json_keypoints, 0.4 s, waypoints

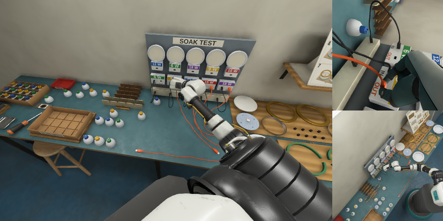R 564 -506 155, 59 -58 -56, 70 71 0, 2, tips 15 35 124, 16 59 126, 6 45 63, -10 43 56, -22 42 51. Base. Head -36 50. Camera 54 -51 717, 52 -38 -77, -59 -81 0
{"arm": {"points": [493.7, -436.1, 222.5, 556.3, -513.9, 155.0, 572.1, -497.9, 155.0], "thumb": [15.4, 34.6, 124.3], "index": [15.6, 59.1, 126.3], "middle": [6.1, 45.1, 62.8], "ring": [-10.1, 42.8, 55.6], "little": [-22.0, 42.0, 50.5]}, "base": [0.0, 0.0, 0.000], "head": [-0.629, 0.868]}

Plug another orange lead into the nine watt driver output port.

{"arm": {"points": [497.0, -448.0, 228.1, 563.9, -517.9, 156.4, 577.5, -503.3, 157.6], "thumb": [16.3, 45.6, 120.4], "index": [17.6, 47.9, 122.3], "middle": [6.1, 45.2, 62.8], "ring": [-10.2, 43.7, 55.6], "little": [-22.0, 42.0, 51.6]}, "base": [-0.3, -0.3, 0.000]}
